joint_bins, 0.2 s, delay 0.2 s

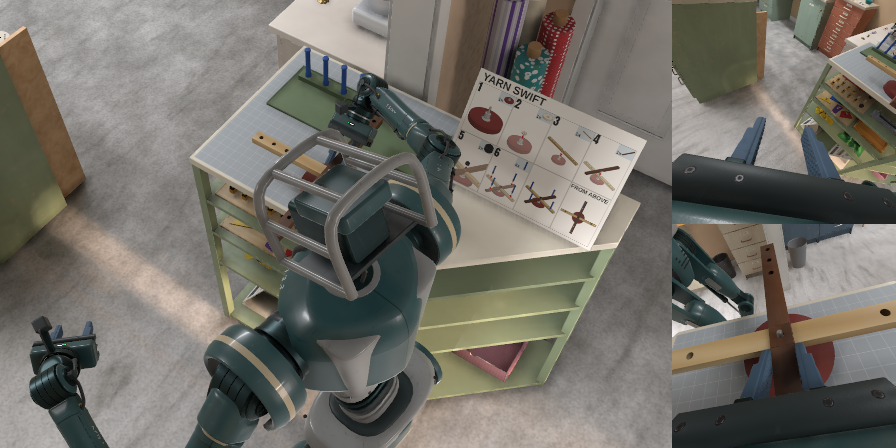R joints 36 54 -27 51 -75 105 -112, 430 -425 76, -10 76 -64, 99 13 0, 29. L joints -6 51 22 120 -97 68 -26, 449 326 225, 64 -52 -56, -64 -77 -1, 46. Torso joints 473. Base. Camera -410 543 1598, 38 -44 -81, -75 -66 1

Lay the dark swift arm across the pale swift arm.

128 128 128 128 128 128 128 0 128 128 128 128 128 128 128 108 128 128 128 128
